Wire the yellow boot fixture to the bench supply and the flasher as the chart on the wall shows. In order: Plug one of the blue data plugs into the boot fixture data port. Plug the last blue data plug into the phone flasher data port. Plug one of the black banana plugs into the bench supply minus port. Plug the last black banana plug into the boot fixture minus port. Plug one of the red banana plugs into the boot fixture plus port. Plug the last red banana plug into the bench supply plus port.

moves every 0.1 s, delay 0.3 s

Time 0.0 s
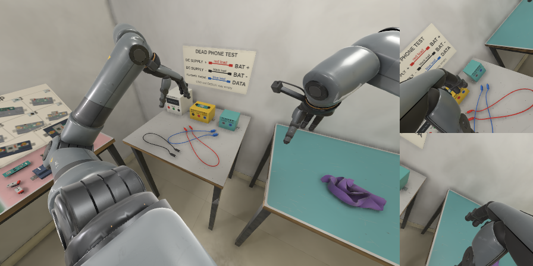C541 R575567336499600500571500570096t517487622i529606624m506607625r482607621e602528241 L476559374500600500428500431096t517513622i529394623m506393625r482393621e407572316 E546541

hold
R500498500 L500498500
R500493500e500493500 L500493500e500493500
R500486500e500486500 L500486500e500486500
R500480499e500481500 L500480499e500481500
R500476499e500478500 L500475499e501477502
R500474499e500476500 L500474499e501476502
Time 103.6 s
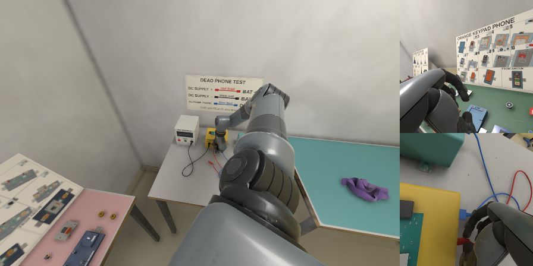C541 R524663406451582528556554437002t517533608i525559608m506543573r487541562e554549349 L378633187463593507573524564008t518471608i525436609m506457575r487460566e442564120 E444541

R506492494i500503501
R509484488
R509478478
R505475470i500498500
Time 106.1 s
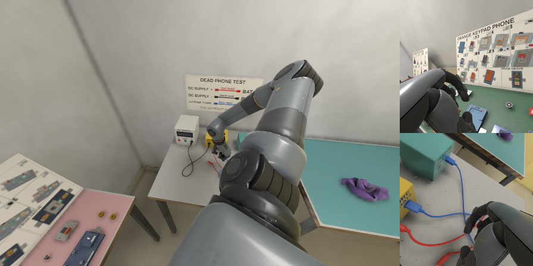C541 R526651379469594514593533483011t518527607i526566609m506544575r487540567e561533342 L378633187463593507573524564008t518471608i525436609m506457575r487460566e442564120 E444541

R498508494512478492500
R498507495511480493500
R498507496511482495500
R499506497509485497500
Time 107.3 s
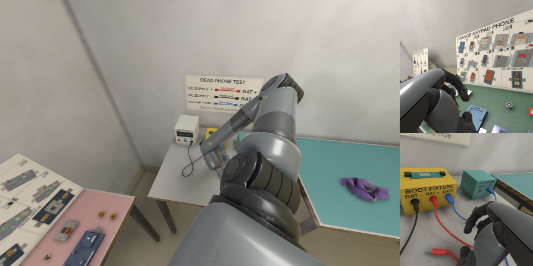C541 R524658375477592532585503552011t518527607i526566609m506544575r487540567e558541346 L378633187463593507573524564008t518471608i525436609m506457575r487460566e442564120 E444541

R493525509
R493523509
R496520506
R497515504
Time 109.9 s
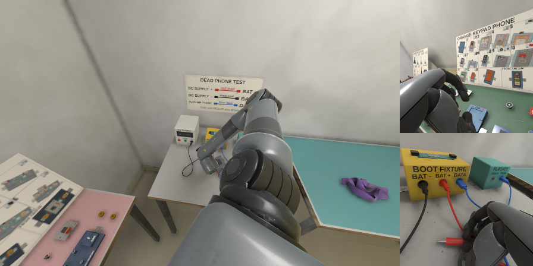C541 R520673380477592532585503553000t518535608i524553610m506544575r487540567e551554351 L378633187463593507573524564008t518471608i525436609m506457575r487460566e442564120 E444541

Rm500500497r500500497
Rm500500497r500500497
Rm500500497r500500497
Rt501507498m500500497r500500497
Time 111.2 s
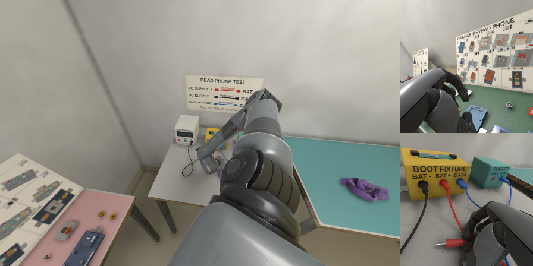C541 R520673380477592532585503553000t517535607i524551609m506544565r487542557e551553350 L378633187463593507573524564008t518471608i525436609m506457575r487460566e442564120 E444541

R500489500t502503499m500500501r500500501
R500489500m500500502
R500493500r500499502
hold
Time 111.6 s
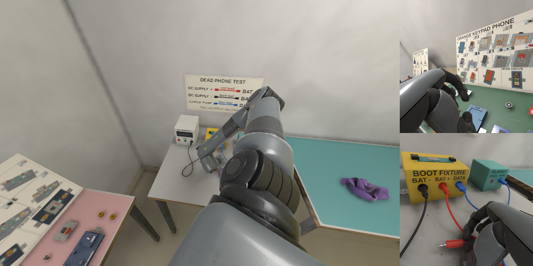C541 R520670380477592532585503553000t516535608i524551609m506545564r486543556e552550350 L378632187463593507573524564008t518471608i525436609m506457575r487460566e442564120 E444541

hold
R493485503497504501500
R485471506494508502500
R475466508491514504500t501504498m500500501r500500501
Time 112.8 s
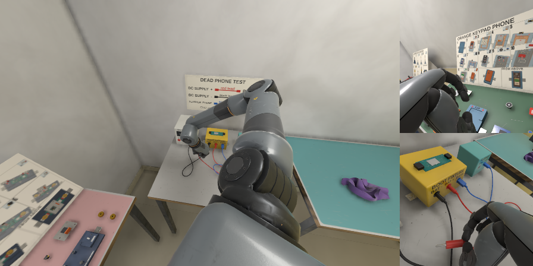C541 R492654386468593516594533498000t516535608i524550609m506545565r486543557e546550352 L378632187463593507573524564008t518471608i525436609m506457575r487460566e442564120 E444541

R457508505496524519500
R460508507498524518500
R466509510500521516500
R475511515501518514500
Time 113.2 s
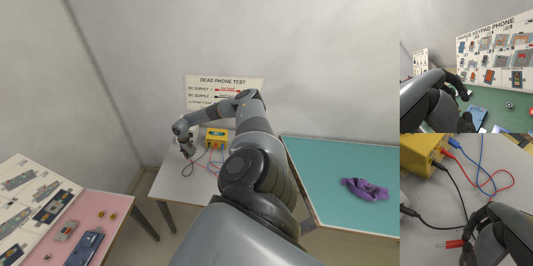C541 R471656388451585521575553461000t516535608i524551609m506544567r487541560e539557354 L378633187463593507573524564008t518471608i525436609m506457575r487460566e442564120 E444541

R487513520502514511500
R497512521502510508500
R502510519502506505500
R503505511
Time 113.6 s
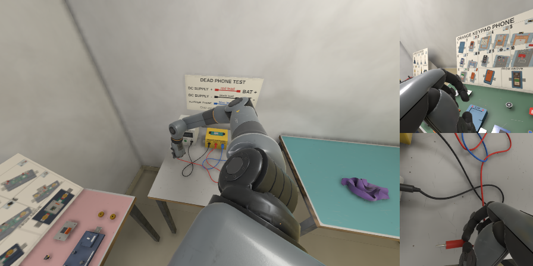C541 R458660395442573537546566441000t516535608i524551609m506544568r487541560e535564354 L378633187463593507573524564008t518471608i525436609m506457575r487460566e442564120 E444541

Rr500500499
Rt502504498i500496497m500501499
R500500500
hold
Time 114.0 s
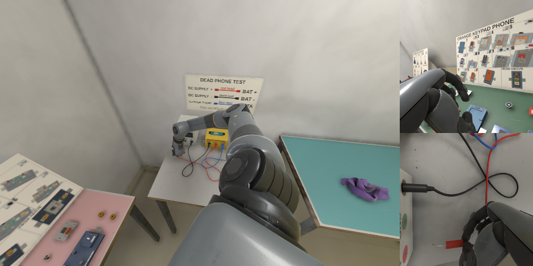C541 R457664401441568543537570439000t516535608i524551609m506544568r487541560e535567353 L378633187463593507573524564008t518471608i525436609m506457575r487460566e442564120 E444541

hold
R499499504500499500500
R499498508499497500500
R499499506
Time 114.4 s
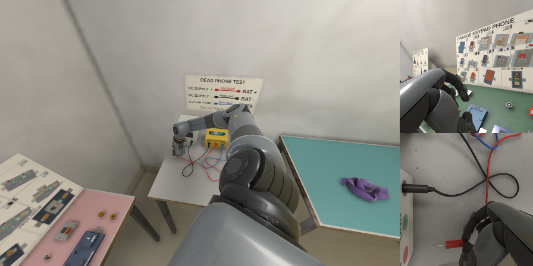C541 R458664402441568543537570439000t516535608i524551609m506545567r487541560e535567353 L378633187463593507573524564008t518471608i525436609m506457575r487460566e442564120 E444541

R500500503
hold
hold
R501499505500500499500
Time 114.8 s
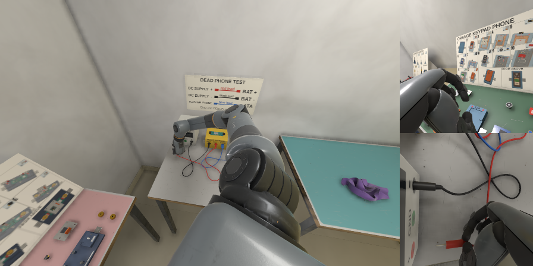C541 R457663404440569540539570440000t516535608i524551609m506545567r487541560e533569353 L378633187463593507573524564008t518471608i525436609m506457575r487460566e442564120 E444541

R502499510
R501499511
R501500510
R501500508
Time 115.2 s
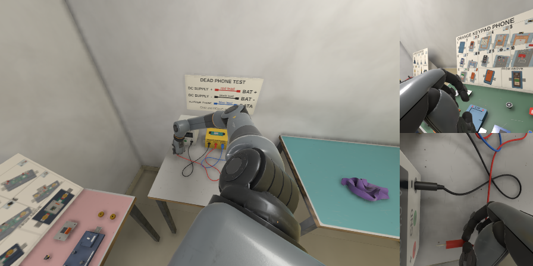C541 R458663406440569540540569440000t516535608i524551609m506545567r487541560e532569353 L378633187463593507573524564008t518471608i525436609m506457575r487460566e442564120 E444541

R501499506
R501499505
R501500504
R500500503
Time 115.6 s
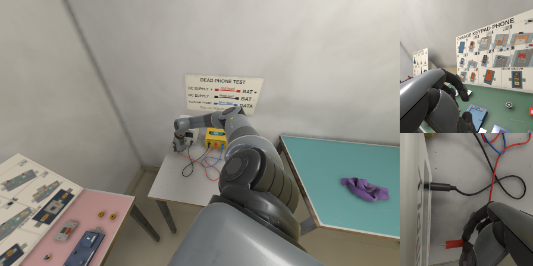C541 R458663409440569540540569440000t516535608i524551609m506545567r487541560e531570353 L378633187463593507573524564008t518471608i525436609m506457575r487460566e442564120 E444541

R500500504
R501500504
R501500503501500499500
hold
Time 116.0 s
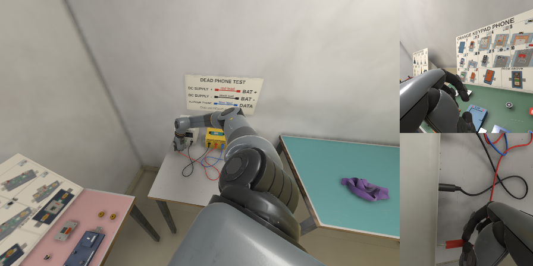C541 R458663411440569540540569440000t516535608i524551609m506545567r487541560e530571353 L378633187463593507573524564008t518471608i525436609m506457575r487460566e442564120 E444541

R500500501
hold
hold
R501500504t502506497i500494496
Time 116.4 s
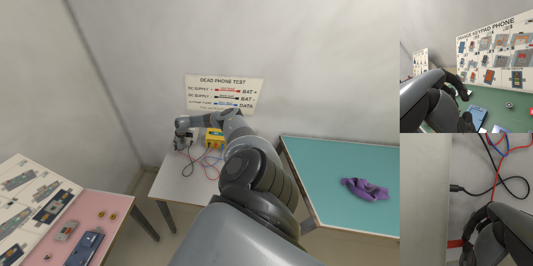C541 R459663412441569541540569440000t516535607i524551609m506545567r487541560e529571353 L378633187463593507573524564008t518471608i525436609m506457575r487460566e442564120 E444541

R501500508t502507497i499493496
R501500509t502508497i499492495
R502499509
R502499508t503508496i499491494m500500501
R502499509t503508497i499490494r500500501
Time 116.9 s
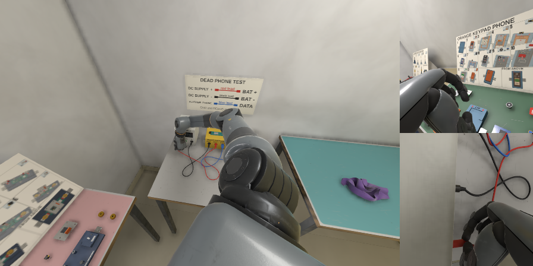C541 R459663414441569541540569440000t516536607i524551609m506545567r487541560e528572353 L378633187463593507573524564008t518471608i525436609m506457575r487460566e442564120 E444541

R503499511t504508496i499489493
R503499512t504509496
R503499513i499488492
R503500511t505509496i499487491r500500499
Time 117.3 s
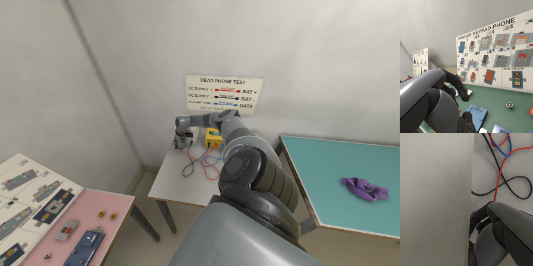C541 R459663416441570540540569440000t514538606i524552610m506545567r487541560e527573353 L378633187463593507573524564008t518471608i525436609m506457575r487460566e442564121 E444541

R503499511
Rt505510495i499486490m500500499
R503500511
Rt505511495i499484489r500501499
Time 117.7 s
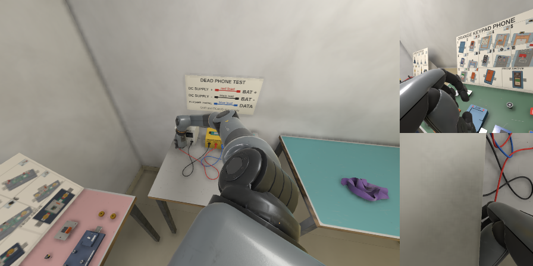C541 R459663417441570540540569440000t514538606i524552610m506545568r487541560e526574353 L378633188463593508573524564008t518471608i525436609m506457575r487460566e442565121 E444541

hold
R502500508
R501500505t506512494i499483488m500500499r500500499
R501500503
R500500500t506513493i499482487m500500498
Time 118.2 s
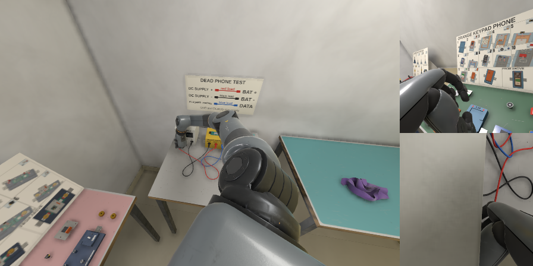C541 R459663418441570541540569440000t514539606i524553610m506545567r487542559e526574354 L378633188463593508573524564008t518471608i525436609m506457575r487460566e442565121 E444541

R500500499
R500500498t506515492i499481486r500501499
R499500497 L500500499
R499500498500499500500
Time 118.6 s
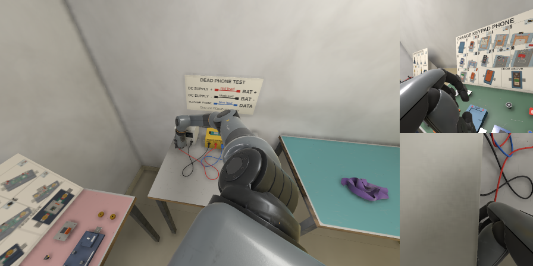C541 R459663416441569541540569440000t514539606i524552610m506545566r487542558e527573353 L378633187463593507573524564008t518471608i525436609m506457575r487460566e442564120 E444541

hold
hold
R499500500t506516491i499482485m500500499
R500500501t505510494i499488489m500500501r500499502
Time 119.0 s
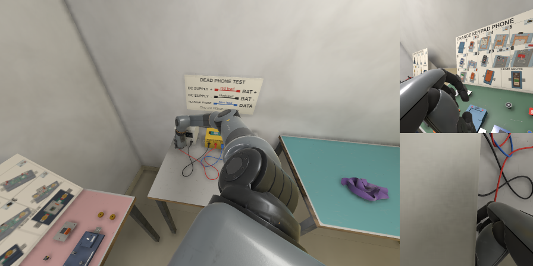C541 R459663416441569541540569440000t514538607i524551610m506545565r486543557e527573352 L378633187463593507573524564008t518471608i525436609m506457575r487460566e442564120 E444541

Rt503499499i500501496m500500506r500499505
Rt503491502i501511499r500497507
R501500500t503490502i501512499m500499508r500498507 L500500501
Rt502490503i501512501m500500505r500499505
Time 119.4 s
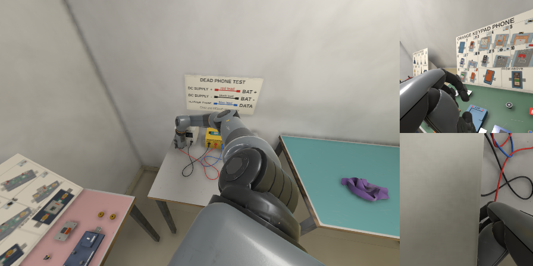C541 R459663416441569541540569440000t515538606i524552609m506544566r487542559e527573353 L378633187463593507573524564008t518471608i525436609m506457575r487460566e442564120 E444541

Rt501496500i501504500m500500504
R501499499
R505494494t500501499i500498500
R510487488
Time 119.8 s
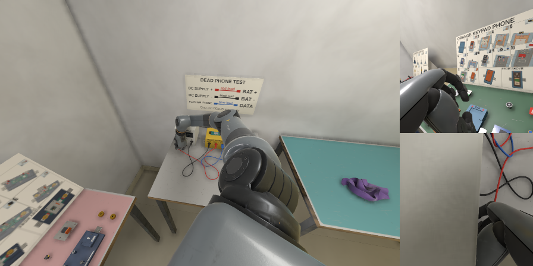C541 R459663416441569541540570441010t518528608i526565609m506544574r487540566e527573353 L378633187463593507573524564008t518471608i525436609m506457575r487460566e442565120 E444541

R511482480
R509477472
R506470468
R502462468
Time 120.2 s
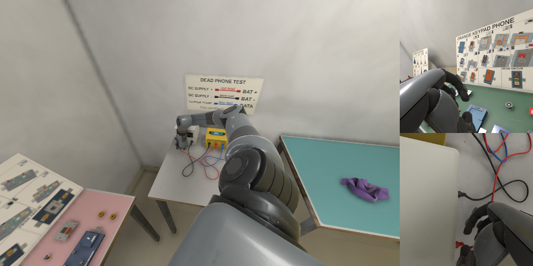C541 R462658411441569541540570441008t518529607i525563609m506544575r487540566e535566353 L378633187463593507573524564008t518471608i525436609m506457575r487460566e442565120 E444541

R500455473
R498450480499500501500
R498451487
R498454491499500500500
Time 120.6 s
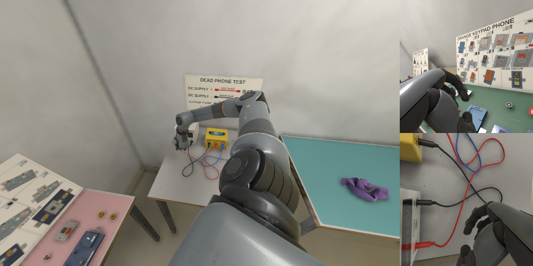C541 R464642398441569541540570441008t518529607i525563609m506544575r487540566e546552352 L378633187463593507573524564008t518471608i525436609m506457575r487460566e442565120 E444541

R497458493
R497464493
R498471494
R499477496
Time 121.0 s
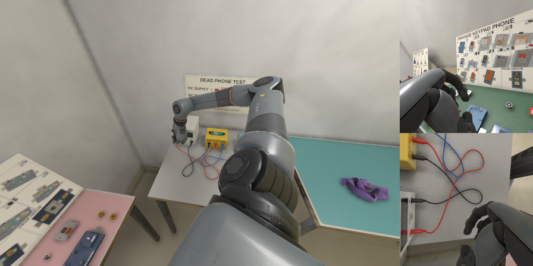C541 R464622393441569541540570440008t518529607i525563609m506544575r487540566e551541349 L378633187463593507573524564008t518471608i525436609m506457575r487460566e442565120 E444541

R499487498
hold
R500500501 L500500500
hold
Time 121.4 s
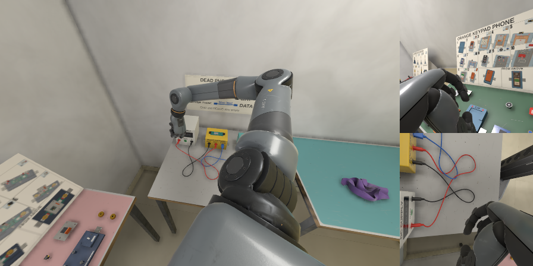C541 R463612391441569541540570440008t518529607i525563609m506544575r487540566e553537348 L378633187463593507573524564008t518471608i525436609m506457575r487460566e442565120 E444541

hold
hold
hold
hold
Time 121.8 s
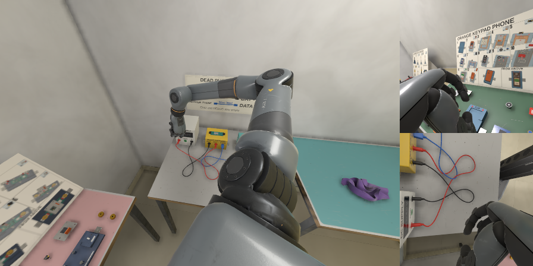C541 R463612391440569541540569440008t518529607i525563609m506544575r487540566e553537347 L378633187463593507573524564008t518471608i525436609m506457575r487460566e442565120 E444541

hold
hold
hold
hold
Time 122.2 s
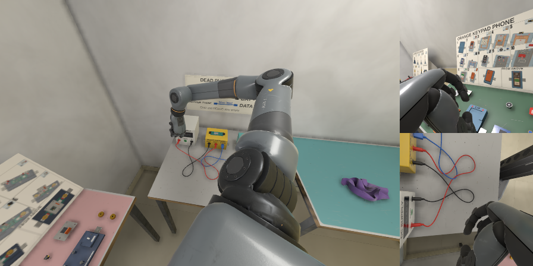C541 R463612391440569541540569440008t518529607i525563609m506544575r487540566e553537347 L378633187463593507573524564008t518471608i525436609m506457575r487460566e442564120 E444541

hold
hold
hold
hold
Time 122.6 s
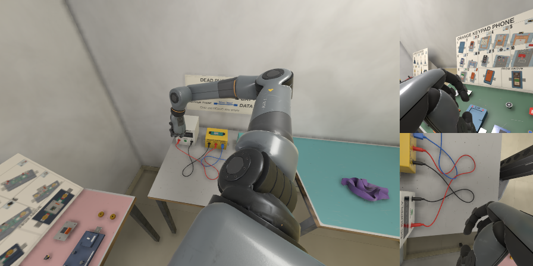C541 R463612391440569541540569440008t518529607i525563609m506544575r487540566e553537347 L378633187463593507573524564008t518471608i525436609m506457575r487460566e442564120 E444541

done
